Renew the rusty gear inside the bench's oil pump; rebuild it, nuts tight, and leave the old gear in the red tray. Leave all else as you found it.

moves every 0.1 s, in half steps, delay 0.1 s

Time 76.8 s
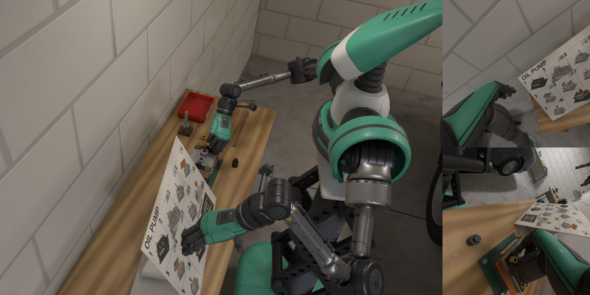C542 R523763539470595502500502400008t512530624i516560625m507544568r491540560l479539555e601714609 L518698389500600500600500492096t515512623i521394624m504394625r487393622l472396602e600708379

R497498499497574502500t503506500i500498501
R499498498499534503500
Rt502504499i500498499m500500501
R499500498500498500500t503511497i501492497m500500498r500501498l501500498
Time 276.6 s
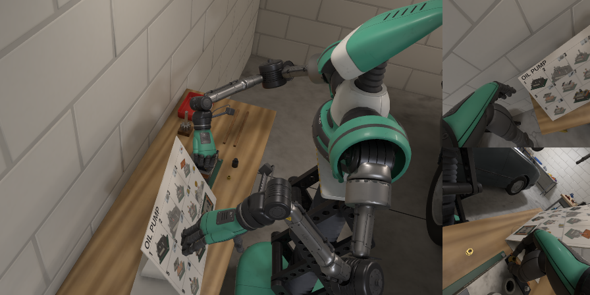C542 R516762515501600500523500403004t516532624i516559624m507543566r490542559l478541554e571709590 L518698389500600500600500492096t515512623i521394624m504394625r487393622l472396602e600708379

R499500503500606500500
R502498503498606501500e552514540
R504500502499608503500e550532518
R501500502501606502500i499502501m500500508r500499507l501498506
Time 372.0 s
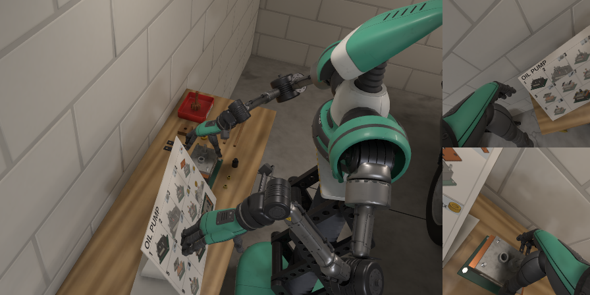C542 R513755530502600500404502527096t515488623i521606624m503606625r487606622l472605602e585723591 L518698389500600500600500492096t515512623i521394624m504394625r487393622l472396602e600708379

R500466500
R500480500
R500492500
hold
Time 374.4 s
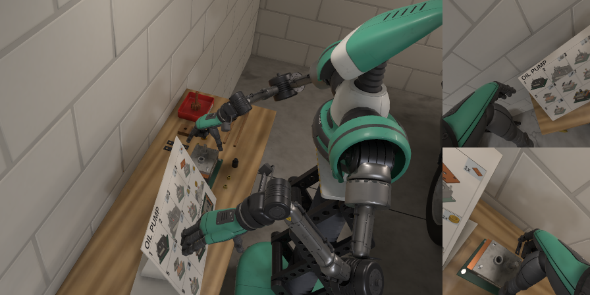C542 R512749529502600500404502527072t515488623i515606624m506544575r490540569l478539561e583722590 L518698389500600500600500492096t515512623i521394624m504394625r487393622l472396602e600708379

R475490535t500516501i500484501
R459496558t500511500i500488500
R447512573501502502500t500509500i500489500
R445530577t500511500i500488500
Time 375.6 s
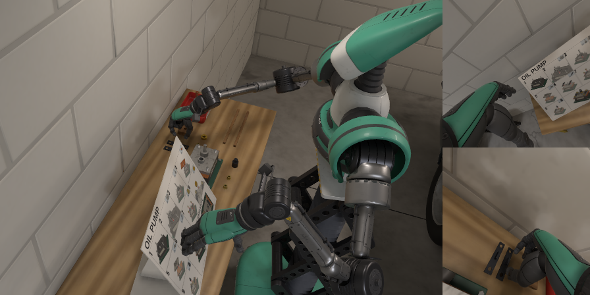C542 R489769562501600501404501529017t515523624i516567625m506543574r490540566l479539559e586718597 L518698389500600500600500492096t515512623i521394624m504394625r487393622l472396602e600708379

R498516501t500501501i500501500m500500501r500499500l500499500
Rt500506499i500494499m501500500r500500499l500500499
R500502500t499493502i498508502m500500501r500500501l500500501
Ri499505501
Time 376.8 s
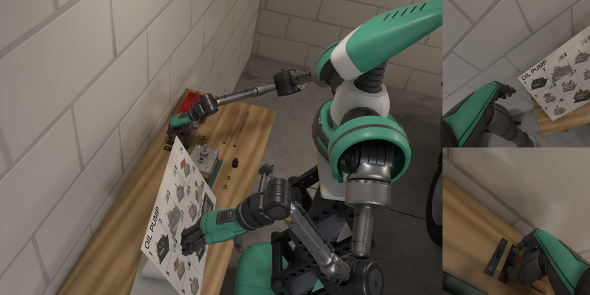C542 R488778564501600501404501527017t515524625i515569625m506543574r490540566l479539560e587720596 L518698389500600500600500492096t515512623i521394624m504394625r487393622l472396602e600708379

R500504500
hold
Rt500506500i500495500
hold
Rt500506500i500495500
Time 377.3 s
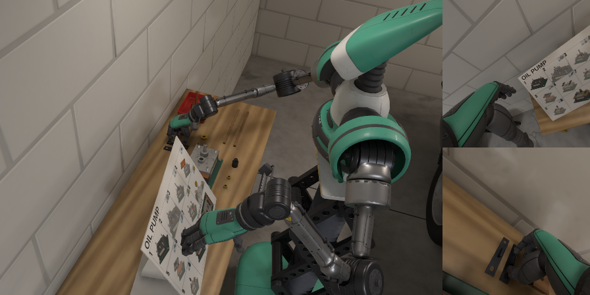C542 R488779564501600501404501527013t515527625i515567625m506543574r490540566l479539560e587721595 L518698389500600500600500492096t515512623i521394624m504394625r487393622l472396602e600708379

Rt500505500i500495500
Rt500505500i500495500
Rt500503499i500496499
Rt501508497i501492497m500500498r500500498l500500498
Rt501514495i502487495m500500497r500500497l501500497
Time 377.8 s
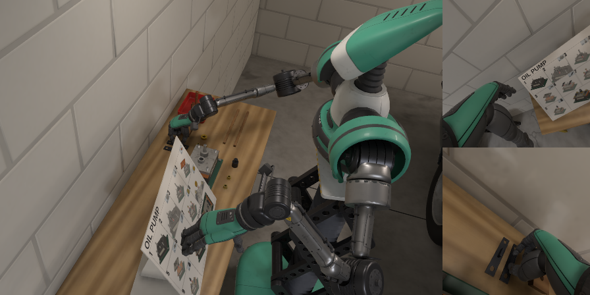C542 R488779563501600501404500527007t515531625i515563626m506543574r490540566l479539560e587721595 L518698389500600500600500492096t515512623i521394624m504394625r487393622l472396602e600708379

R500496500
R500490500t501515496i502487496m500500497r500500497l501501497
R500482500m500500497r500500497
R500478500m500500497l500500498
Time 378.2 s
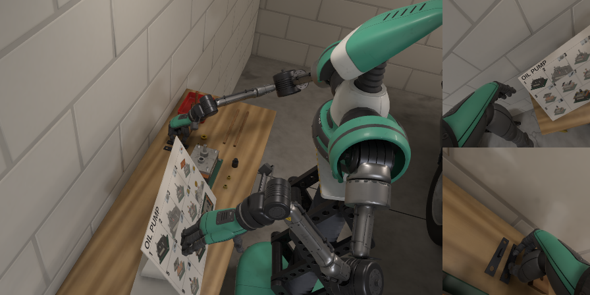C542 R488778564501600501404501527006t515532624i515562625m506544571r490540563l479540557e587721595 L518698389500600500600500492096t515512623i521394624m504394625r487393622l472396602e600708379

R500478500t502514496m500500497r500500497l500500498
R500482500
R500488500m500500497r500501497l500501498
hold
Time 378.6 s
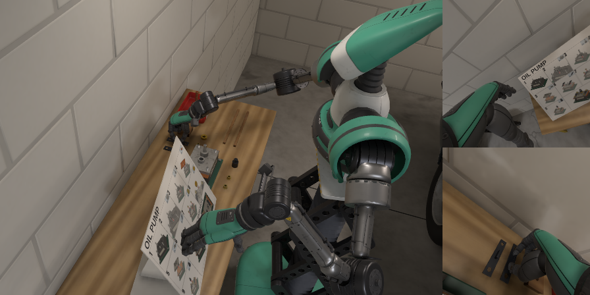C542 R488774564501600501404500527006t515532624i515562625m506544567r490540559l479540554e587720596 L518698389500600500600500492096t515512623i521394624m504394625r487393622l472396602e600708379

Rm500500497l500501498
Rr500501499
hold
R505490497m500501499r499501499
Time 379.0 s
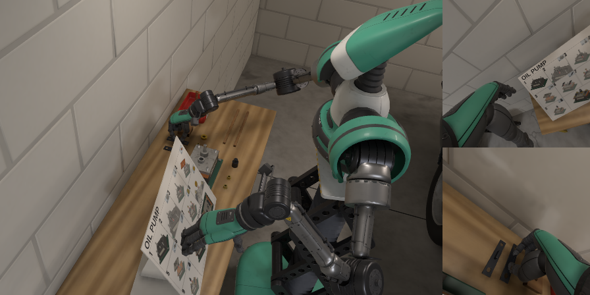C542 R488774564501600501404500527006t515532624i515562625m506544564r490541557l478541552e587720596 L518698389500600500600500492096t515512623i521394624m504394625r487393622l472396602e600708379

R512472490
R527452480
R545436466r500502499e511486521
R557432456
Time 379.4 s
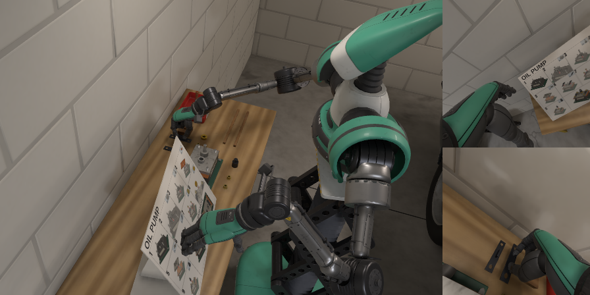C542 R492767561500600501404500527006t515532624i515562625m506545563r490542557l478541551e588719598 L518698389500600500600500492096t515512623i521394624m504394625r487393622l472396602e600708379

R565434450500500500500
R574448445
R578466440
R573488443
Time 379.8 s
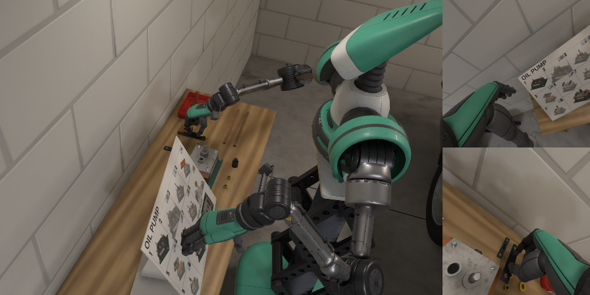C542 R505755550500600501404499527006t515532624i515562625m506545563r490543556l478541551e591717601 L518698389500600500600500492096t515512623i521394624m504394625r487393622l472396602e600708379

R559506455
R538514470500498500500
R519514485
R507512496
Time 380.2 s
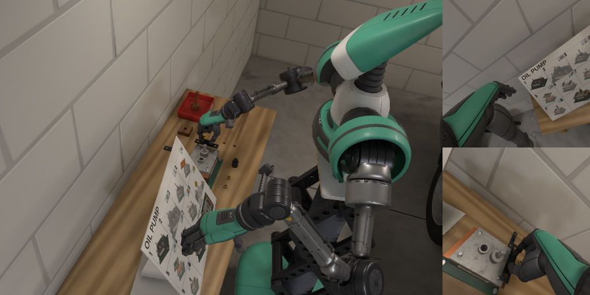C542 R516756542499600501404499527006t515532624i515562625m506545563r490543556l478541551e594720600 L518698389500600500600500492096t515512623i521394624m504394625r487393622l472396602e600708379

R500506500
hold
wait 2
R500502500
R500506500
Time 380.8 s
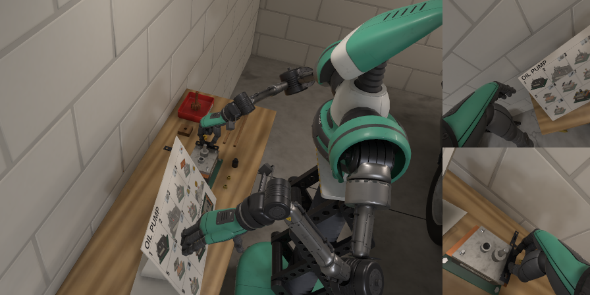C542 R516757542499600501404499527006t515532624i515562625m506545563r490543556l478541551e594721600 L518698389500600500600500492096t515512623i521394624m504394625r487393622l472396602e600708379

R500510500
R500510500
R500510500
R500512500
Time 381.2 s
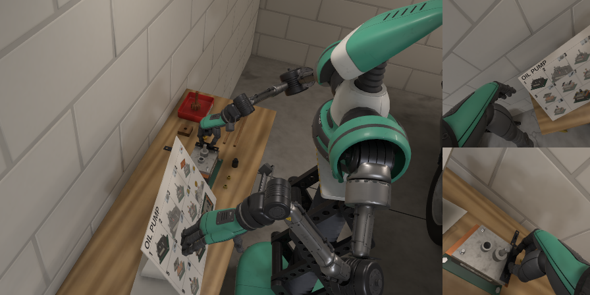C542 R516759542500600501404499527006t515532624i515562625m506545563r490543556l478541551e595721600 L518698389500600500600500492096t515512623i521394624m504394625r487393622l472396602e600708379

R500512500
R500510500
R500506500
Rt501510497i502489497
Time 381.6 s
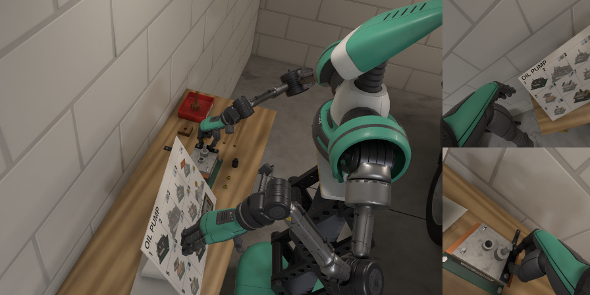C542 R516761542500600501404499527006t515532624i515562625m506545563r490543556l478541551e595722600 L518698389500600500600500492096t515512623i521394624m504394625r487393622l472396602e600708379

Rt500503499i501496499
Rt500499500i500501500
Rt500499500
Rt500498500i499502500
Rt500498500i499502500
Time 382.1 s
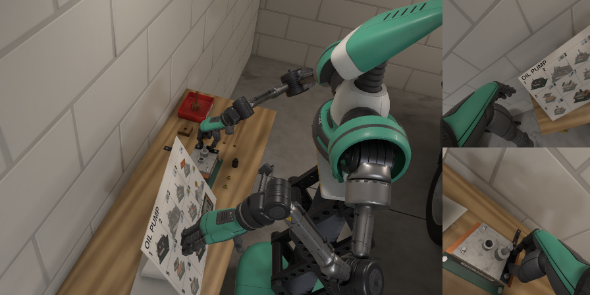C542 R516762542500600501404499527009t515530624i515564625m506545563r490543556l478541551e595722600 L518698389500600500600500492096t515512623i521394624m504394625r487393622l472396602e600708379

Rt500494500i500505500m500500502r500499502l500499501
Rm500499506r500498505l500499504
Rm500499503r500499503l500499503
Rm500499506r500498506l501499505
Rm500501504r500500504
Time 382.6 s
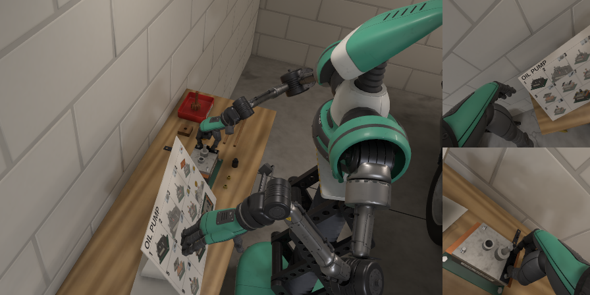C542 R516762542499600501404499527016t515525624i515569626m506544567r490542559l478540554e595722600 L518698389500600500600500492096t515512623i521394624m504394625r487393622l472396602e600708379

Rm500501504l500499504
Rm500500502r500500502l500500502
Rt501498500m500500502r500500502
Rm500500502l500500501
R502498499m500500502r500499501
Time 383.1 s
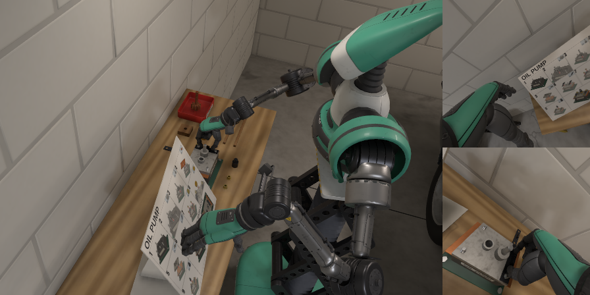C542 R516762542500600501404499527017t515525624i515569626m506544572r490541565l479539559e595722600 L518698389500600500600500492096t515512623i521394624m504394625r487393622l472396602e600708379

R502482499r500499501e492492505
R497466502
R473458513m500500501
R446464523t499500500
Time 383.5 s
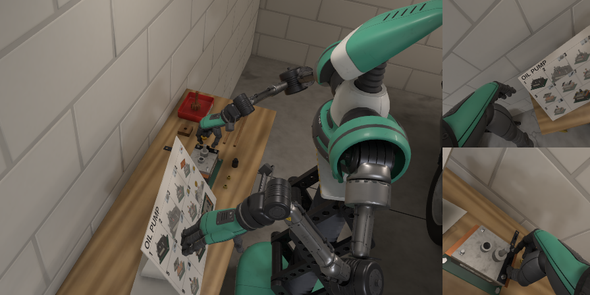C542 R515757542499600501404499527018t516524624i515569626m506544574r490540566l478539560e594720600 L518698389500600500600500492096t515512623i521394624m504394625r487393622l472396602e600708379

R420492535
R407522541
R409554540500498500500t500501500
R419570536500498500500
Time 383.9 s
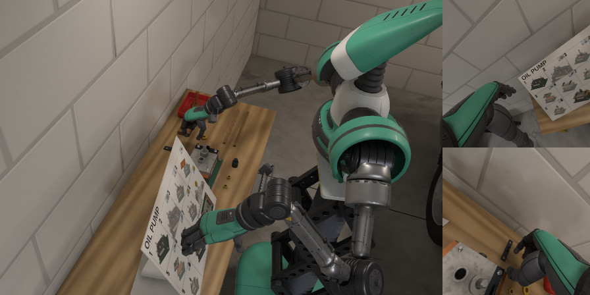C542 R499758549500600501404500526018t515524624i515569626m506544574r490540566l478539560e588719598 L518698389500600500600500492096t515512623i521394624m504394625r487393622l472396602e600708379

R436572530
R450558523
R470542512
R487526506
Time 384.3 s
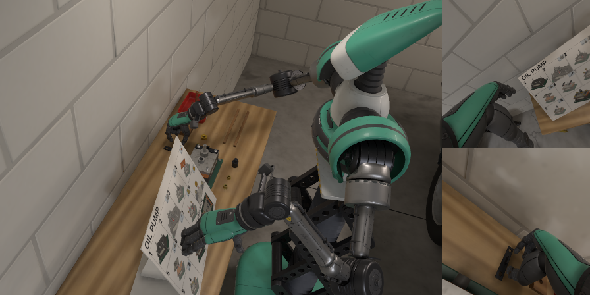C542 R487771555501600501403501526017t515524624i515569626m506544574r490540566l478539560e584720593 L518698389500600500600500492096t515512623i521394624m504394625r487393622l472396602e600708379

R498514501e498498501
hold
hold
hold
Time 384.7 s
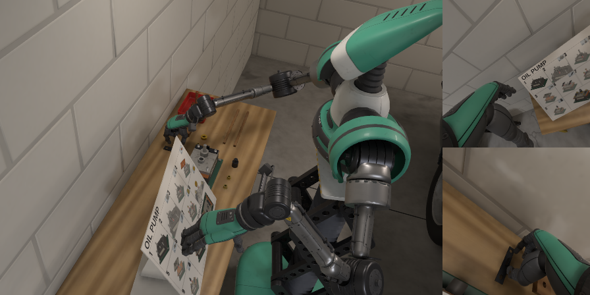C542 R486773555500600501403500526017t515525624i515569626m506544574r490540566l478539560e583720592 L518698389500600500600500492096t515512623i521394624m504394625r487393622l472396602e600708379

R502514499
R503526498
R503528498
R500520500
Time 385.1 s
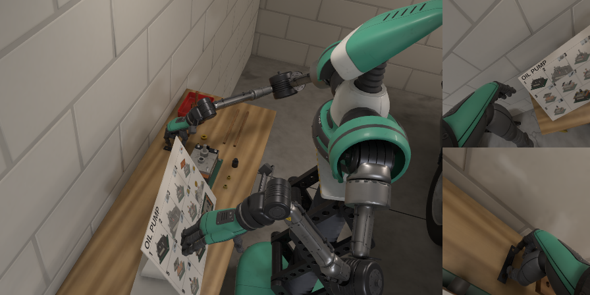C542 R486777555500600501403500526017t515525624i515569626m506544574r490540566l478539560e583721592 L518698389500600500600500492096t515512623i521394624m504394625r487393622l472396602e600708379

R500512500
R500504500
hold
Rt500502500i500497500
Rt500508500i500495500
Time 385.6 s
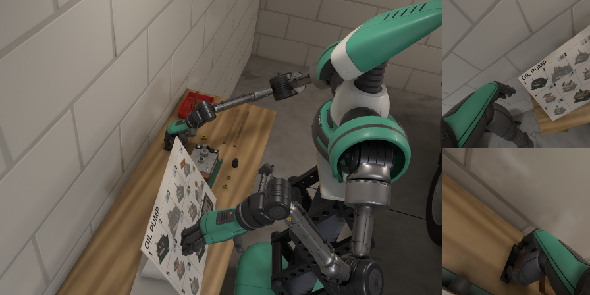C542 R486779555500600501403500526017t515525624i515569626m506544574r490540566l478539560e583722591 L518698389500600500600500492096t515512623i521394624m504394625r487393622l472396602e600708379

Rt500509500i500495500
Rt500504500i500494500
Rt500503500i500494500
Rt500502499i500496499
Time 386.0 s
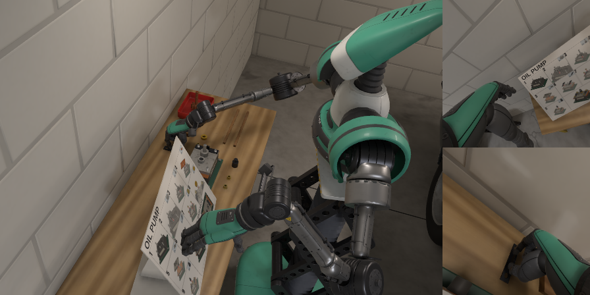C542 R486779555500600501403500526008t515531624i515564626m506544574r490540566l478539560e583722591 L518698389500600500600500492096t515512623i521394624m504394625r487393622l472396602e600708379

Rt501508497i501493497m500500498r500500498l501500498
Rt501514496i502488496m500500497r500500497
Rt501515496i502488496l501501497
R500494500t501514496m500500497r500500497
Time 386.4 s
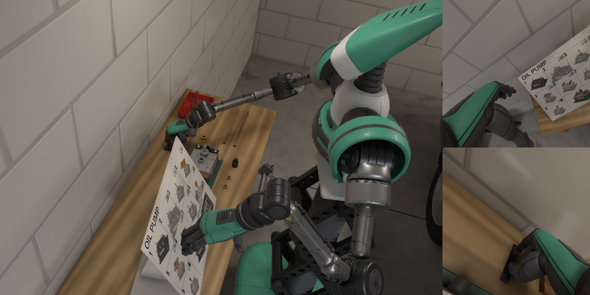C542 R486779555500600501403500526006t515532624i515562625m506544572r490540564l479539558e583722591 L518698389500600500600500492096t515512623i521394624m504394625r487393622l472396602e600708379

R500486500i502487496m500500497r500500497l501500498
R500480500m500500497l500500498
R500478500m500500497r500500497l500500498
R500480500
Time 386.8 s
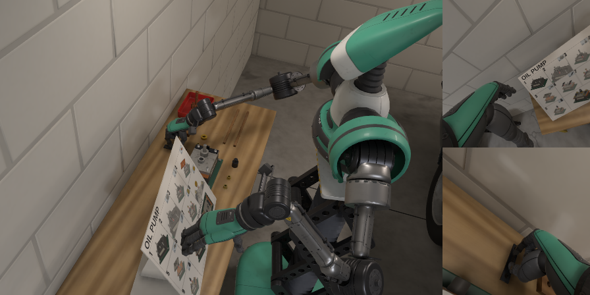C542 R486776555500600501403500526005t515533624i515563625m507544569r490540561l479540555e583721591 L518698389500600500600500492096t515512623i521394624m504394625r487393622l472396602e600708379

R500484500m500500497r500501497l500501498
hold
Rm500500497r500501498l500501498
hold
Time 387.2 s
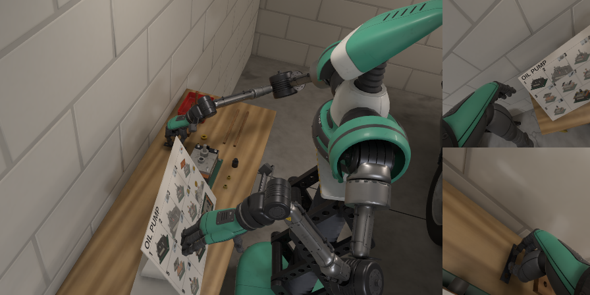C542 R486774555500600501403500526005t515533624i515563625m507544565r490541558l478541553e583721592 L518698389500600500600500492096t515512623i521394624m504394625r487393622l472396602e600708379

Rm500501497r500501499l500501498
R502496499
R505480492
R511460483r499501499
R520438468
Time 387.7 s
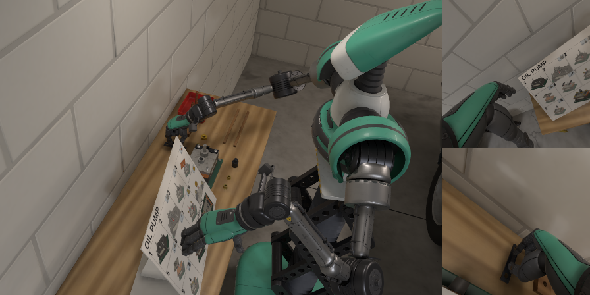C542 R486773554500600501403500526006t515533624i515563625m507545563r490542557l478542551e583721592 L518698389500600500600500492096t515512623i521394624m504394625r487393622l472396602e600708379

R530426454
R537424440
R542434429502502499500e484496487
R549454421
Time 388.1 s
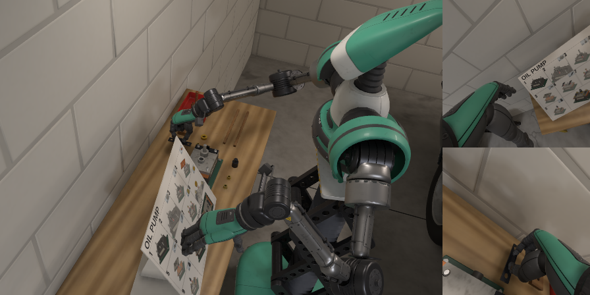C542 R492759546500600501403499526006t515533624i515563625m507545563r490543556l478542551e582720592 L518698389500600500600500492096t515512623i521394624m504394625r487393622l472396602e600708379

R554474415
R556494411
R553506413500502500500
R544516428
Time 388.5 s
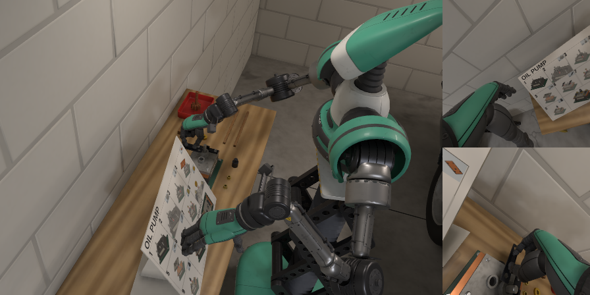C542 R502753529500600501404499527006t515533624i515563625m507545563r490543556l478542551e580722586 L518698389500600500600500492096t515512623i521394624m504394625r487393622l472396602e600708379

R531518449
R517516475
R508514490
R502510499
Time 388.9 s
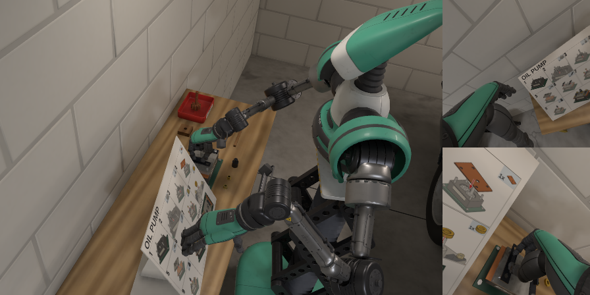C542 R509756518499600502404499528006t515533624i515563625m507545563r490543556l478542551e580726580 L518698389500600500600500492096t515512623i521394624m504394625r487393622l472396602e600708379

hold
hold
hold
R500502500
R500506500501500502500
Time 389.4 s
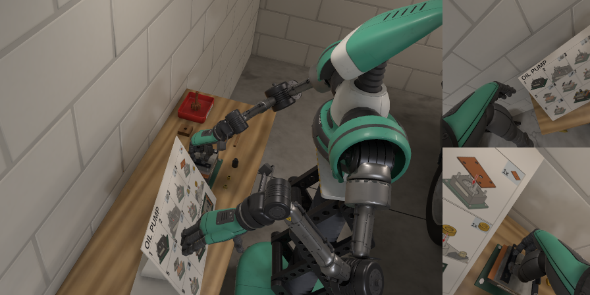C542 R509757518500600501404499528006t515533624i515563625m507545563r490543556l478542551e580726580 L518698389500600500600500492096t515512623i521394624m504394625r487393622l472396602e600708379

R500508500
R500508500
R500510500
R500512500
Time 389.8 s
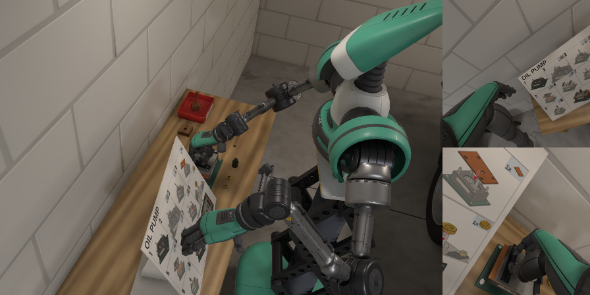C542 R509759518499600502404498528006t515533624i515563625m507545563r490543556l478542551e580726580 L518698389500600500600500492096t515512623i521394624m504394625r487393622l472396602e600708379

R501514502
R501512502e499498506
hold
Rt501510497i502490497
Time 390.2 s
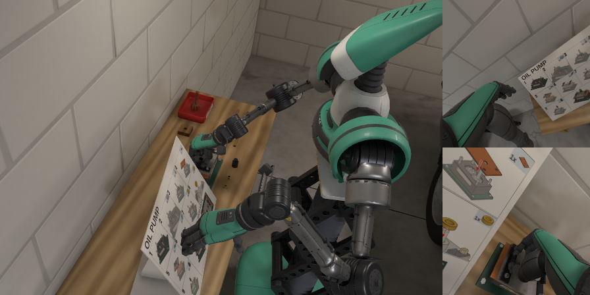C542 R509762518499600502404498528006t515533624i515563625m507545563r490543556l478542551e581727580 L518698389500600500600500492096t515512623i521394624m504394625r487393622l472396602e600708379

Rt500503499i500497499
R500500500t500499500i500501500
Rt500499500i500501500
Rt500498500i500502500
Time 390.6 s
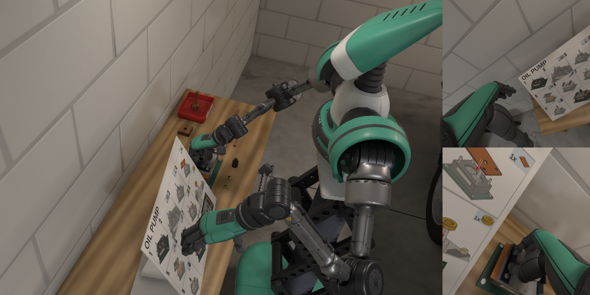C542 R509762518499600502404498528008t515532624i515564625m507545563r489543556l478542551e581726580 L518698389500600500600500492096t515512623i521394624m504394625r487393622l472396602e600708379

Rt500496500i500503500m500500501r500500501
Rt500494500i500505500m500499503r500499502l500499501
Rm500499507r501497504l500498505
Rt500496500m500498507r500499504l500499504
Rm500499507r500499503l501498504
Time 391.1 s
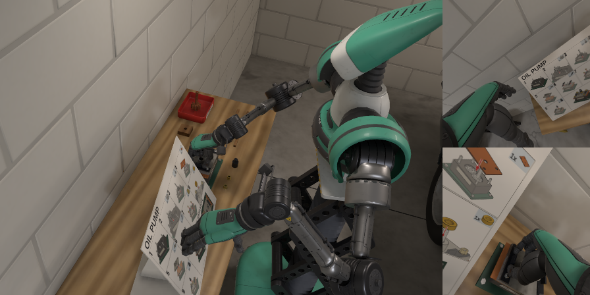C542 R509762518499600502404498528015t515526624i515569625m507544566r490541558l478541552e581726580 L518698389500600500600500492096t515512623i521394624m504394625r487393622l472396602e600708379

Rm499500505r500500502l501499504
Rt500498501m499500502r500500502l501499504
Rm500501502r500500502
Rr500500502l500500502
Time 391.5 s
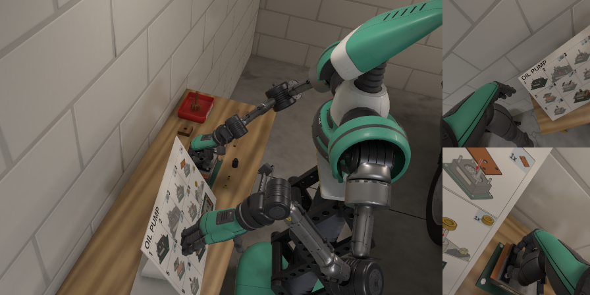C542 R509762518499600502404498528016t515526624i516570625m506543573r490541562l479539558e581726580 L518698389500600500600500492096t515512623i521394624m504394625r487393622l472396602e600708379

Rt500497501r500500502
R502498499r500500502
R502490499t501497500r500500502
R500480500
R501472502
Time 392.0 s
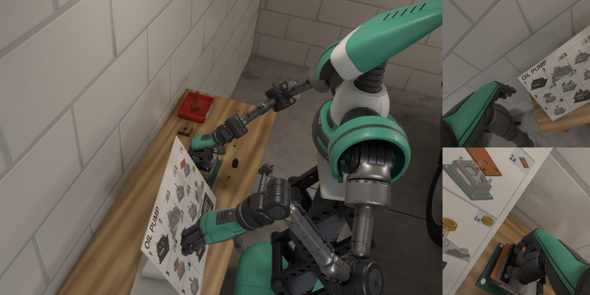C542 R509761518499600502404499528017t515525625i516570625m507544574r490541565l478539560e580726580 L518698389500600500600500492096t515512623i521394624m504394625r487393622l472396602e600708379

R503472501500496500500t500504500i500497500
R512472497500470500500t500504499
R526476495502442499500t500509498i500493498m500500499r500500499l501500499
R538484492501418497500t499501500i499499500m499500500r500500501l501500500
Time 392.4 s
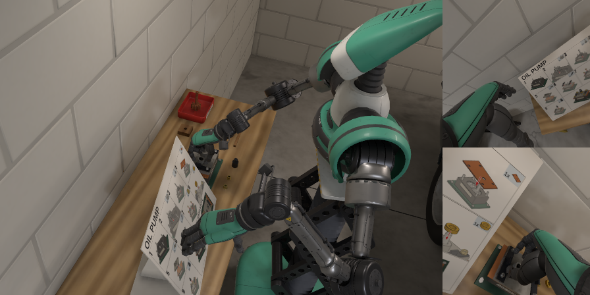C542 R510756517499600502402499520015t516526625i516568625m507544574r490541565l478539560e580725582 L518698389500600500600500492096t515512623i521394624m504394625r487393622l472396602e600708379

R546496489501406497500t500505499i500495499m500500499r500499500l500500499e529462577
R548510490499400498500t500498501i500501501m500500501r500500501l500500501
R548522490499400498500t500502500i500498500l500501500
R546534489498400497500t500498501i500502501l500500501
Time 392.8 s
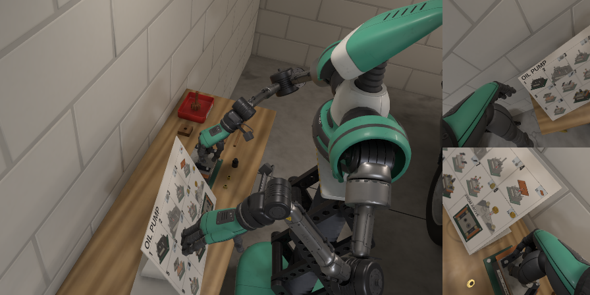C542 R519755515499600503409500459009t515530624i516564625m506544573r490540566l479539559e585718596 L518697389500600500600500492096t515512623i521394624m504394625r487393622l472396602e600708379

R544542490498400497500
R544552490496402498500
R544560490497404499500
R539560491497414499500
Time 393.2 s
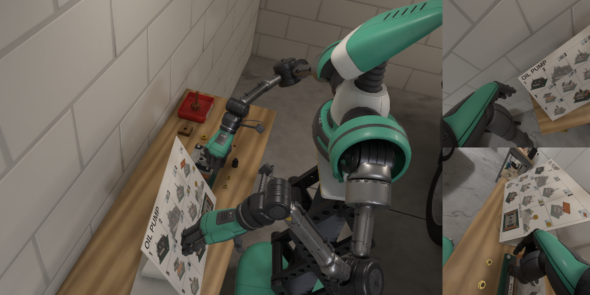C542 R528763513500600502456502410011t515528624i516566626m506544574r490540566l478539560e586713602 L518698389500600500600500492096t515512623i521394624m504394625r487393622l472396602e600708379

R531552492499430498500
R520538494499458498500
R511524498499480498500
hold
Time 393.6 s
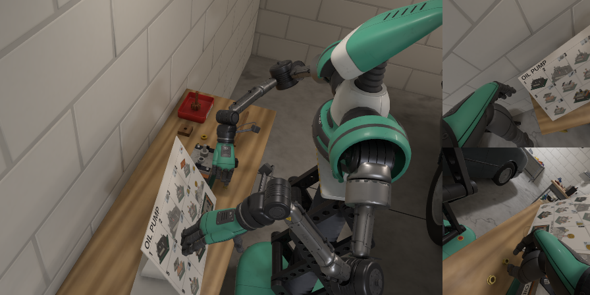C542 R534773512500600501504501400011t515528625i516566626m506544574r490540566l478539560e583714599 L518698389500600500600500492096t515512623i521394624m504394625r487393622l472396602e600708380

R501504502
hold
hold
R499510498500506500500
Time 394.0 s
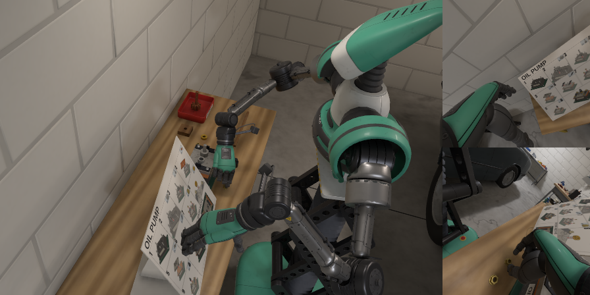C542 R535775512501600500506500400011t515528625i516566626m506544574r490540566l478539560e583715598 L518698389500600500600500492096t515512623i521394624m504394625r487393622l472396602e600708380

R499520498500508500500
R502524499500506500500
R500518500
R500514500
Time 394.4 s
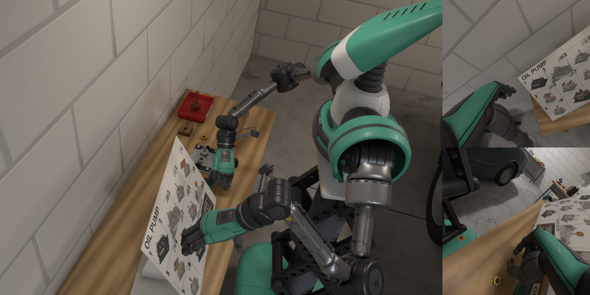C542 R535779511501600500503500400011t515528625i516566626m506544574r490540566l478539560e584716598 L518698389500600500600500492096t515512623i521394624m504394625r487393622l472396602e600708380

R500512500
hold
hold
Rt500504500i500497500
Rt500506500i500495500
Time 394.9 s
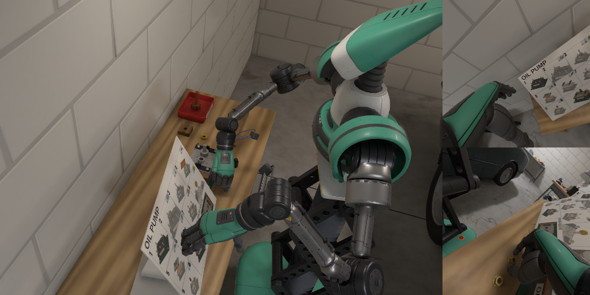C542 R535780511501600500503500400011t515528625i516565626m506544574r490540566l478539560e584717597 L518698389500600500600500492096t515512623i521394624m504394625r487393622l472396602e600708380

Ri500494500
Rt499505500i500493500
Rt500506498i501492498m500500499r500500499l500500499
Rt501513496i502486495m500500497r500500497l501500497
